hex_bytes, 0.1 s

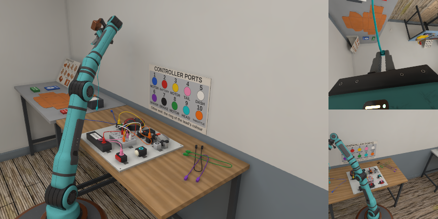R -496 168 1878, -73 60 32, -40 0 -92, 12. Base. Camera 725, 1 33 94, 100 -3 0

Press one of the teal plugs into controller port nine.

8038687FD7FB826805FFF800800800
